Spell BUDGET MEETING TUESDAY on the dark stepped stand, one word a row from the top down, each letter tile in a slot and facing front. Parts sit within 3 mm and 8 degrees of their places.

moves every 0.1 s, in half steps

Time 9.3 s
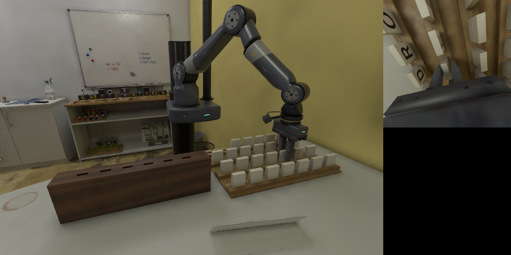C518 R583582392500600500474500597021e543462434

R498498500500500500479
hold
hold
hold
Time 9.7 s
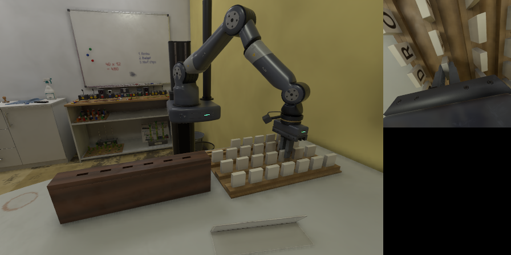C518 R583582392500600500474500597012e543462434

R498484502
R498462502
R490436499
R476416494
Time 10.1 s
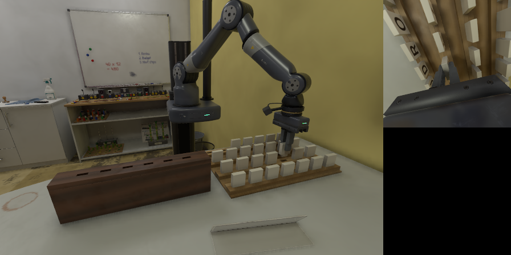C518 R581573391500600500474500597012e540457436

R453412485
R430424476
R414442472500500500500
R406454470
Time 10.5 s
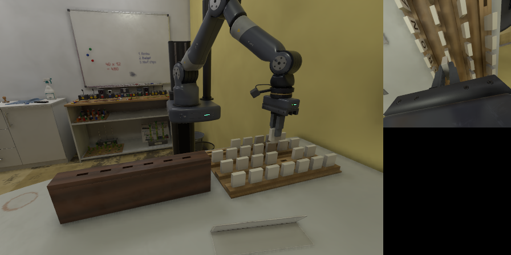C518 R566557386500600500474500597012e529445438

R402464468
R402470466
R400472466
R398472467
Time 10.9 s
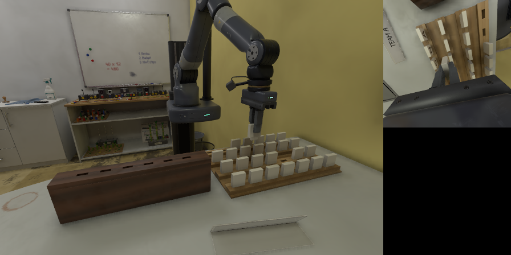C518 R544551378500600500474500597012e517440438

R398472467
R400472466
R400472466
R400472466
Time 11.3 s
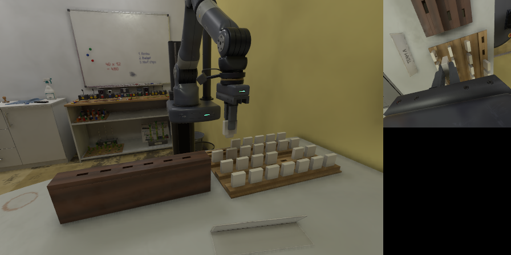C518 R522545371500600500474500597012e505437437

R400472466
R402474466
R404476466
R410480470
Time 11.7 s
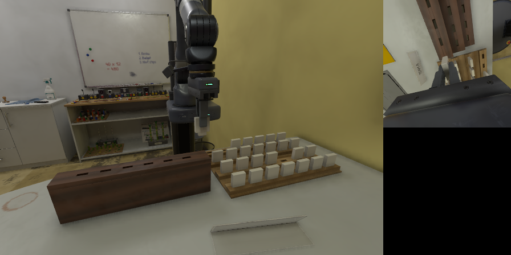C518 R501540363500600500474500597012e495437435

R428488477
R451500485
R474510494
R488510497
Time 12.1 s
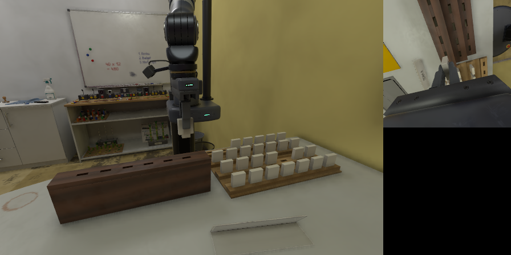C518 R491540360500600500474500597012e490438433

R496506500
hold
hold
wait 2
R500524500
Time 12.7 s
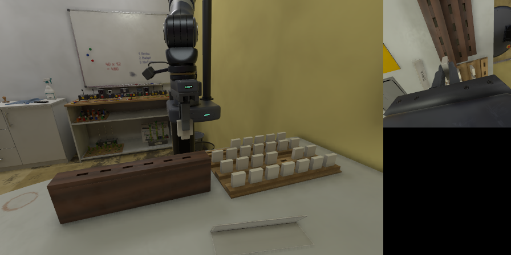C518 R491541360500600500474500597012e490439432

R502548498
R500560498
R500556500
R498542502
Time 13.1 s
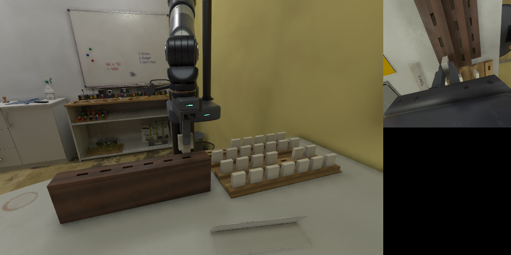C518 R491553359500600500474500597012e490444427

R500526502
R500516502
R500516502
hold
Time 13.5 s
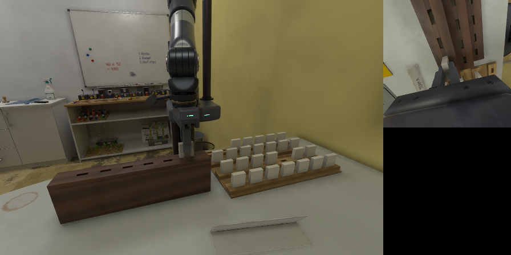C518 R491558359500600500474500597012e490446425

R498502502
hold
hold
R500498502500500500510
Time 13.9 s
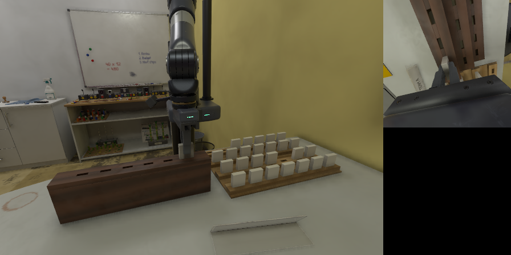C518 R491558359500600500474500597012e490446425

R500498502500500500509
hold
hold
R498486502
R498462502
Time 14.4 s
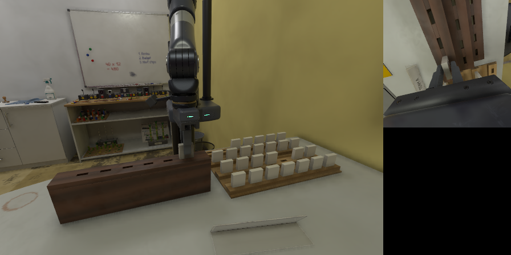C518 R491557359500600500474500597021e490445425

R511448509
R532452522
R557474538
R576502553
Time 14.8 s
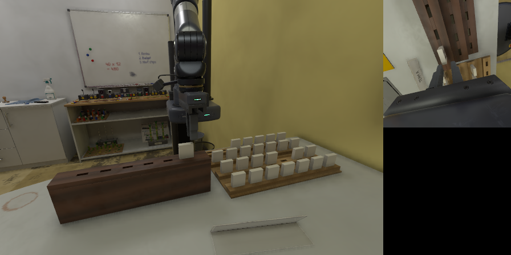C518 R498549364500600500474500597021e493439431

R588520560
R588526560
R588526560
R590528560
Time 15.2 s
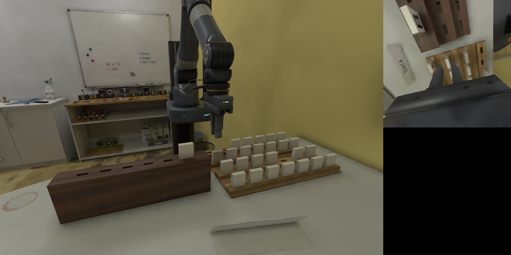C518 R518554377499600500474500597021e503437436

R590528560
R588528560
R588528562
R588528562
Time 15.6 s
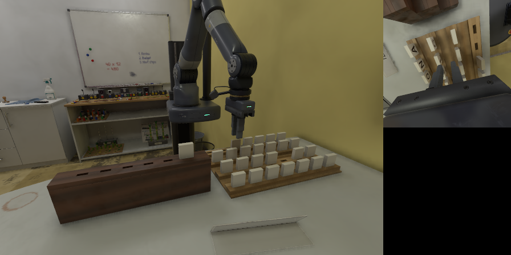C518 R538561390499600500474500597021e514438439

R586528559
R586528559
R578530553
R565532546
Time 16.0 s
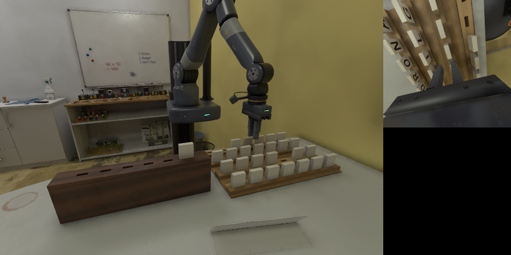C518 R557567402499600500474500597021e526441442

R542530529
R521522515
R506514506
hold
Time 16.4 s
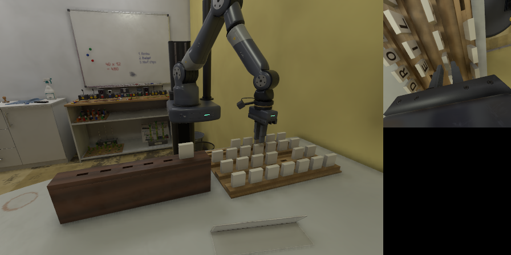C518 R563573406500600500474500597021e532444442

hold
hold
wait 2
R498498498
hold
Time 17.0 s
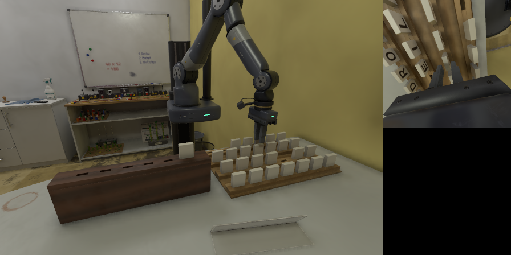C518 R563573406500600500474500597021e532444442

hold
hold
R498520498
R496540496
R496546496
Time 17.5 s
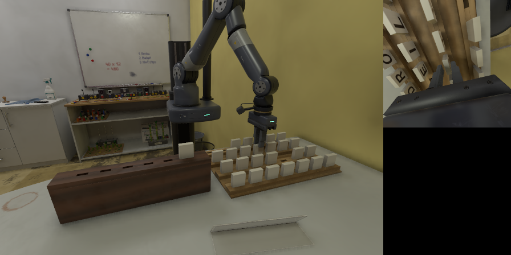C518 R563579405500600500474500597021e533447440

R498536500
R500520500
hold
hold
hold
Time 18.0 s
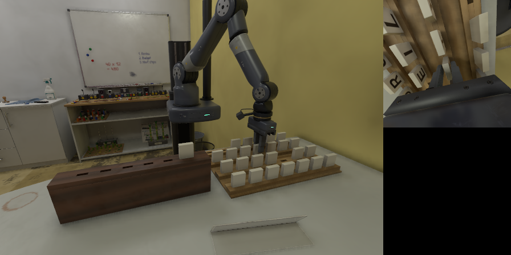C518 R563583405500600500474500597021e535451437

R498498502500500500479
hold
hold
hold
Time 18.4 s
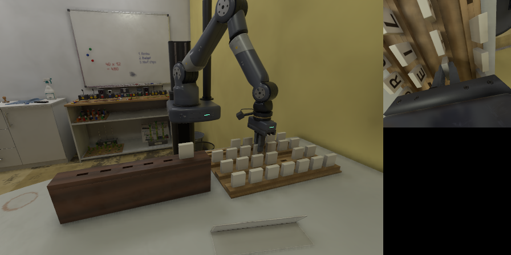C518 R563583405500600500474500597012e535451438

R498484500
R498460500
R490434497
R479412489
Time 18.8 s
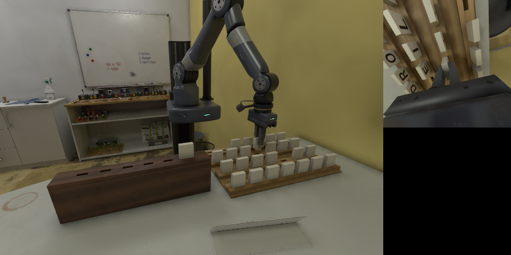C518 R562572405500600500474500597012e532446441

R461406479
R442416468
R425432459
R417446453
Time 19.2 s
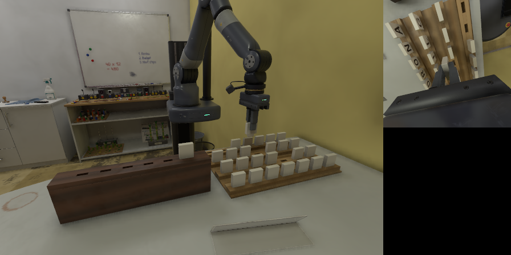C518 R549555397500600500474500597012e519435445

R413458450
R408466448
R406472446
R404476444
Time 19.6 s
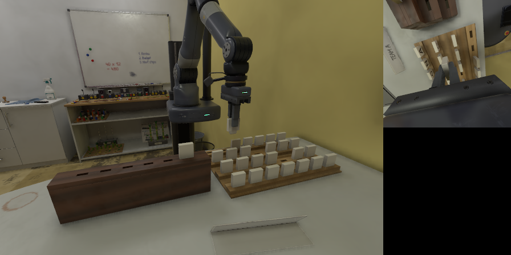C518 R528548385500600500474500597012e508432444

R406480446
R406480448
R404480446
R406480446
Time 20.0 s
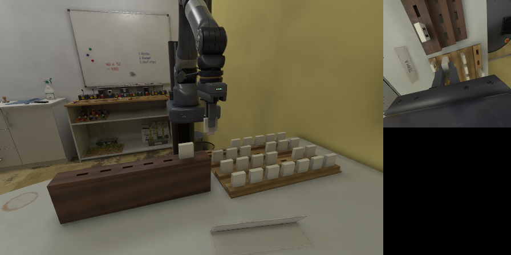C518 R508544373500600500474500597012e498433440

R406480446
R404480446
R408482448
R415486451
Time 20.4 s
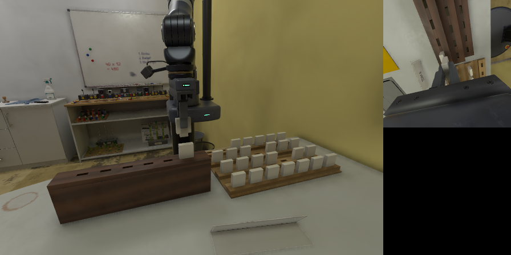C518 R487540361500600500474500597012e489437434

R429494459
R452504473
R475510486
R490510497
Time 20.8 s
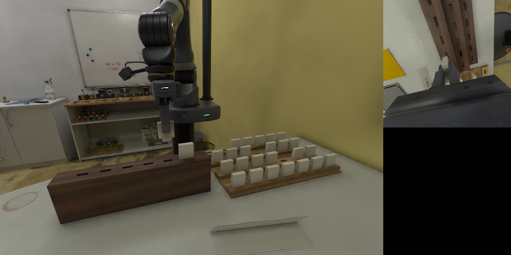C518 R478541356500600500474500597012e484441430

R496506500
hold
hold
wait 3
R502498504
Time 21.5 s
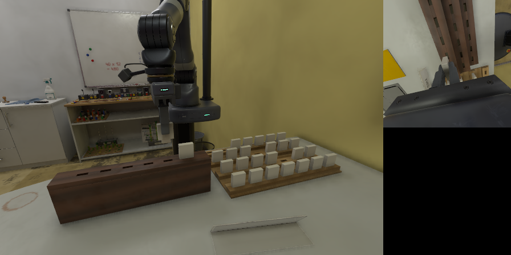C518 R478542356499600500474500597012e484442429

hold
hold
R500500502500500498500
hold
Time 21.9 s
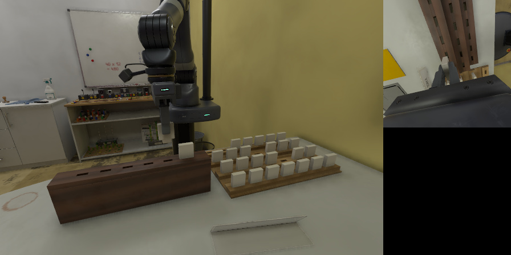C518 R478542356500600500474500597012e484442429

R498502502
R498522502
R498544502
R498556502
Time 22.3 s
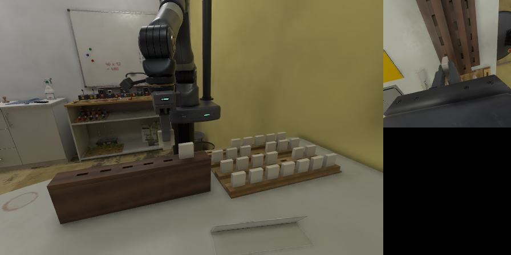C518 R478549356500600500474500597012e484444427

R498554502
R500540500
R500526502
R500518502
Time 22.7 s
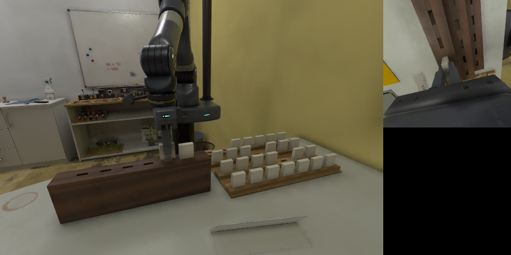C518 R478557356500600500474500597012e483448424

R498514502
R498508502
hold
R500500502
hold
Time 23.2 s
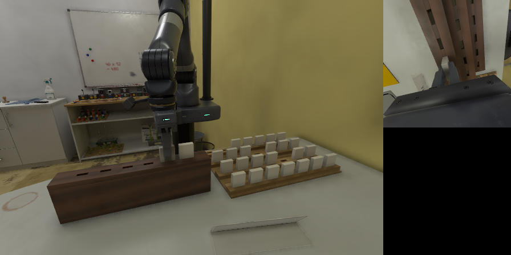C518 R478558356500600500474500597012e483448423

R500500502500500500510
R500500502500500500509
hold
hold
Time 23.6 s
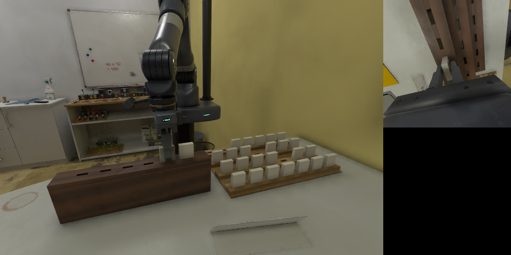C518 R478559356500600500474500597021e483449423

R500494502
R500476502
R502454502
R516440503
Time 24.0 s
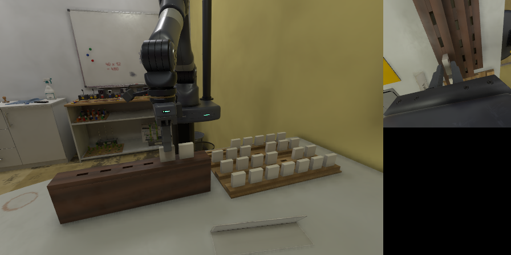C518 R479552356500600500475500597021e483446425

R537442508
R565462512
R585488516
R597506518
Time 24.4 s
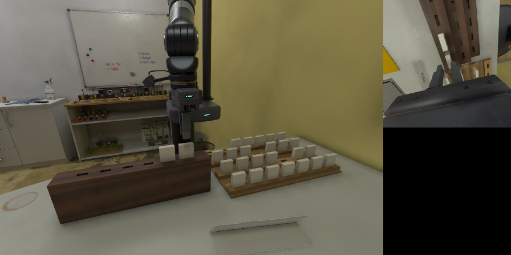C518 R494546358500600500474500597021e490442429

R601516517
R597524518
R597524518
R597522516
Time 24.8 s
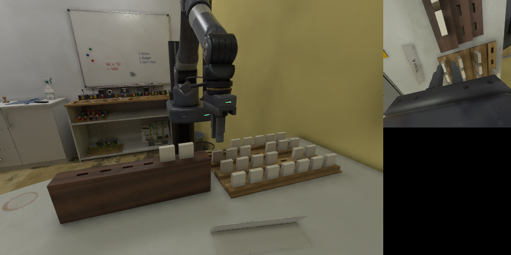C518 R516551362500600500474500597021e501443429

R597524516
R597524518
R597522518
R595522516
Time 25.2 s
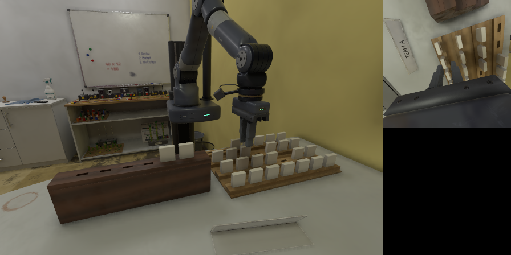C518 R538557365500600500474500597021e512447428

R597522516
R599524518
R597524516
R597524516
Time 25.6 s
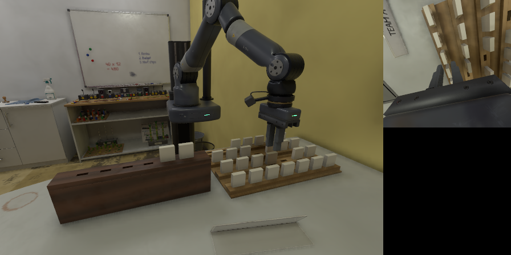C518 R561562368500600500474500597021e524453428

R595522518
R595524518
R591524516
R575526513500500500500
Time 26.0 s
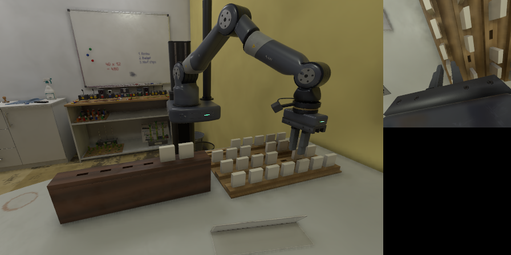C518 R582568372500600500474500597021e536463428

R555528508
R528522506
R512516503
hold
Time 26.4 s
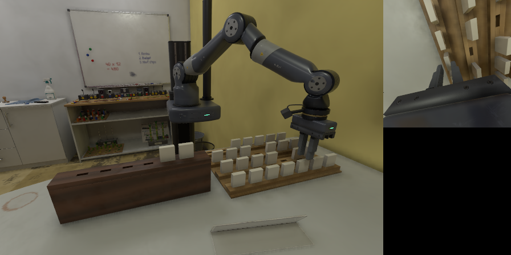C518 R588573373500600500474500597021e542469428

R498502502
hold
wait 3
R496498500
hold
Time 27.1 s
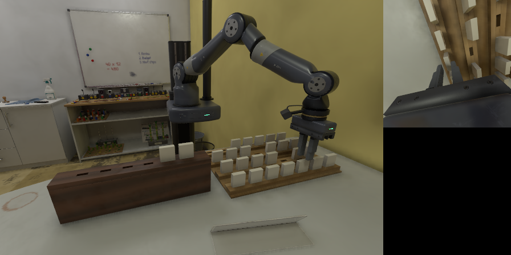C518 R588573373500600500474500597021e542470428

R496496500
hold
hold
hold
R498518504
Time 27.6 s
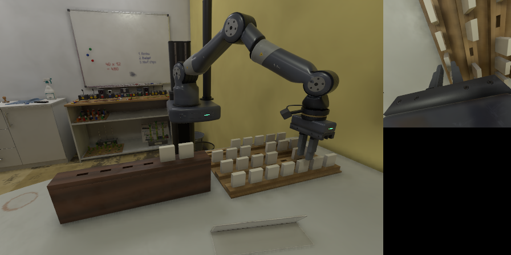C518 R587573372500600500474500597021e541469428

R498538506
R498544506
R498536502
R498518500
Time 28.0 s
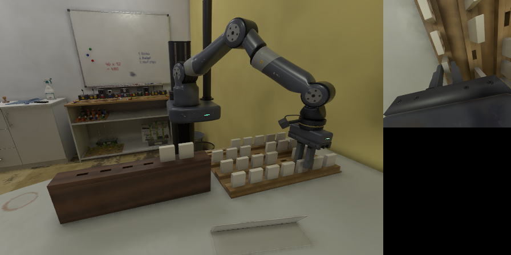C518 R587581373500600500474500597021e543474426

hold
R498498502
hold
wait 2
R498498500500500500479
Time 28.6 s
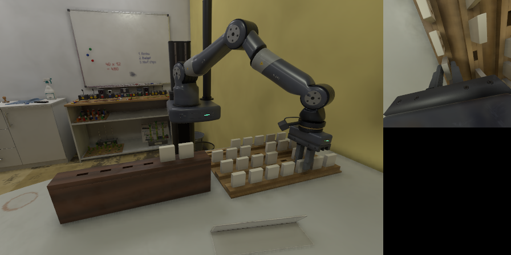C518 R587582373500600500474500597021e543475426

hold
hold
hold
R498486502
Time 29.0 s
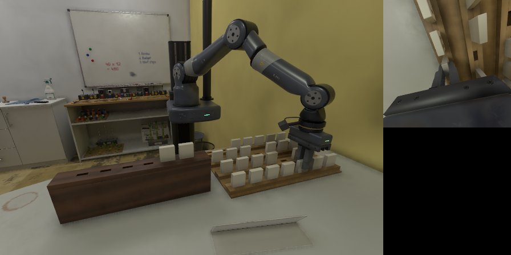C518 R587582373500600500474500597012e543475426

R498464502
R492436501
R480416499
R462410494
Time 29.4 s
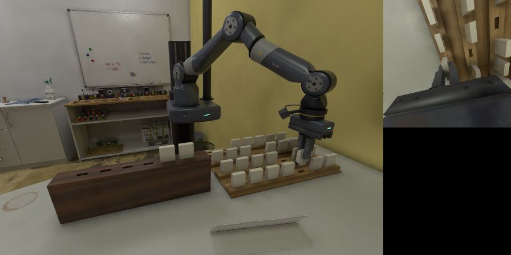C518 R586570373500600500474500597012e540466428

R439414490
R423430487
R411442488
R403456486
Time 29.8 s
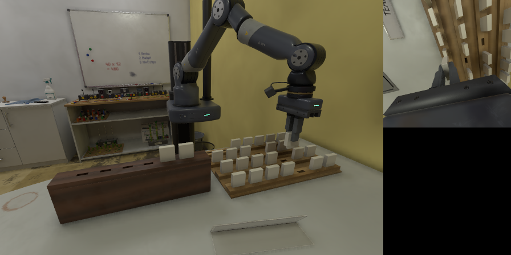C518 R570555370500600500474500597012e529453431

R401464484
R399472485
R395476485
R395480483
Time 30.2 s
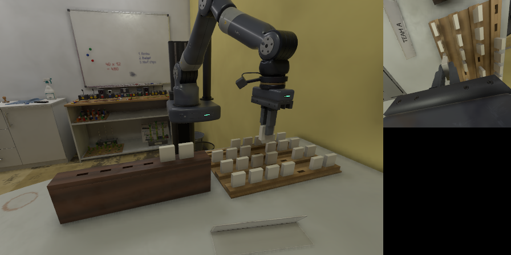C518 R548548366500600500474500597012e517445432

R399480483
R397480485
R397480485
R397480485
